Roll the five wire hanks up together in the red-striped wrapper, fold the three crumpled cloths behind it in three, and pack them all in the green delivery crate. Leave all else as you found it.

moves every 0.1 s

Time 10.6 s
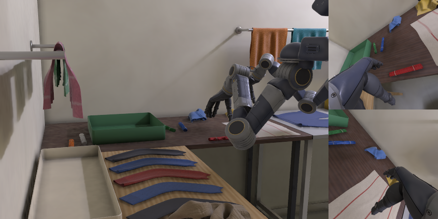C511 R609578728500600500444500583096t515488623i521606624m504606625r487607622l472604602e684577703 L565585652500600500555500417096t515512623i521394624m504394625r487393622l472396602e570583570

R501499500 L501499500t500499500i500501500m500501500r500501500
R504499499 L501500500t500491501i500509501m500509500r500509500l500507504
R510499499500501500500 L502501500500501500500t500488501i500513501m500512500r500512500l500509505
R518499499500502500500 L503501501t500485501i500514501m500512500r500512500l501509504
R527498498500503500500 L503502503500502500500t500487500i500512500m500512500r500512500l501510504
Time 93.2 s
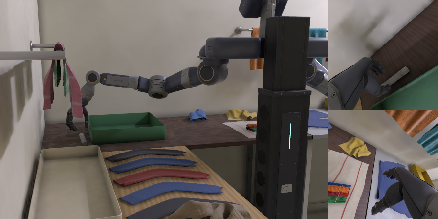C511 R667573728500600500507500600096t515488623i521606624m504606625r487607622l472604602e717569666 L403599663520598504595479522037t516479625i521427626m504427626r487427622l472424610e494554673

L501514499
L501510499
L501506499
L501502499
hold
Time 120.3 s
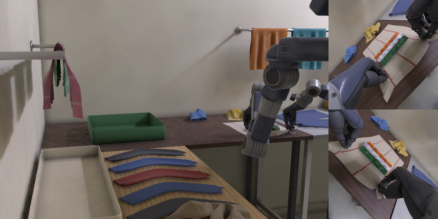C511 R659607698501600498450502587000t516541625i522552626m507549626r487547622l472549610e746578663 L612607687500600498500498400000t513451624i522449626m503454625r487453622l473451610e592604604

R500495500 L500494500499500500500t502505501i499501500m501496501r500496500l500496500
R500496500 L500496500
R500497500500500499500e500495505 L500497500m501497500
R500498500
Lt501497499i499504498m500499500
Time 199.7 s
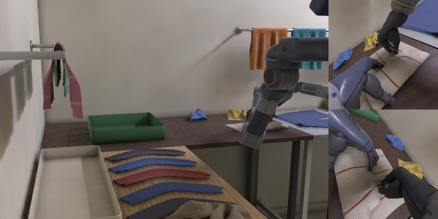C511 R642611737495599490411500546000t514541625i522551626m504548626r487547621l473549609e725569680 L625610714517598506512504401096t515512623i521403626m504394625r488393622l472395602e593598621

hold
hold
hold
Li500505501
hold
hold
Li499505501
hold
hold
hold
hold
Li500505501
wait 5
Li501504501
hold
hold
hold
hold
Li500503500
hold
hold
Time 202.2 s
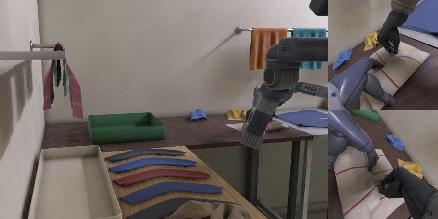C511 R642611737495599490411500546000t514541625i522551626m504548626r487547621l473549609e725569680 L625611714517598506512504401096t515512623i521403626m504394625r488393622l472395602e593599621

hold
Li499504501
Li499505501
hold
Li500506501
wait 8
Lt500499500
hold
hold
Lt500498501i500505502m500502500r500501500l500501500
L500500500498500500500t500485502i500501500m500510500r500509500l501507504
L500499501496499500500t500482502i500498499m500513500r500512500l501508504
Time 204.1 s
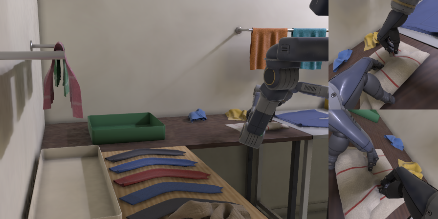C511 R642611737495599490411500546000t514541625i522551626m504548626r487547621l473549609e725569680 L625611714517598505512503401095t515510623i521402627m504398625r488397622l472398603e593598621

L500499501495499500500t500490501i500496499m500513500r500512500
R500500499 L500499502495499499500t499500500i500499500r500506500l500505502
L500498502496499499500t500494501i500506501m500504501r500503500l499502501
L500498501496499499500t500484501i500510501m500504500
L500498501496499499500t500479501i500511501m500505500
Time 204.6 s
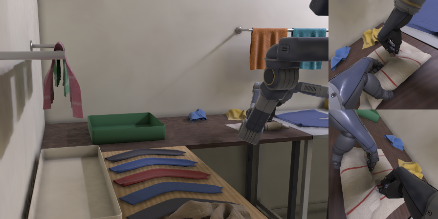C511 R642611737495599490411500546000t514541625i522551626m504548626r487547621l473549609e725569680 L625610715518598497514494401073t515494625i521405626m504408625r488408622l472407608e592595626

L500498502496499500500t500483500m500505500r500501500l500501500
L500498503496499500500t500488499i500510500m500505500r500504500l500503501
L499498504495499499500m500505500r500505500l500503501
L499499504495500499500t500495499i500506500m500504500r500505500l500503501
L499499504496500499500t500497499m500503500r500505500l500505500
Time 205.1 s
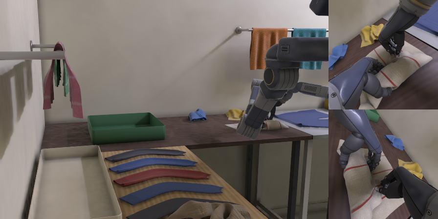C511 R642611736495599490411500546000t514541625i522551626m504548626r487547621l473549609e725569680 L625609717519597489516486402061t515488625i520410626m504413625r488413622l472411609e592591632

L499499504496499499500t500497500i500504500m500504500r500505500l500505500
L499499504496499500500t500495500i500505500
L499498504496500500500t500493500i500505500m500504500l500502500
L499498503497500499500t500491499i500505500r500502500l500502500
Lt500494499i500503499
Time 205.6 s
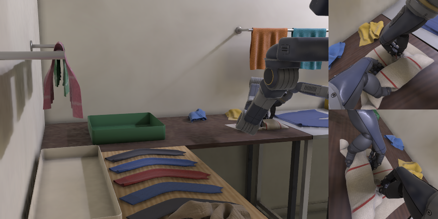C511 R642611737495599490411500546000t514541625i522551626m504548626r487547621l473549609e725569680 L625609719521596481516478404053t515485624i520416626m504417625r488419622l472417609e592588637

L500499500499500500500i500503499m500503499r499504500l500503500
Lt500498500m500504500l500503500
Lr500504500l500503500
Lt500498500
Lt500498500
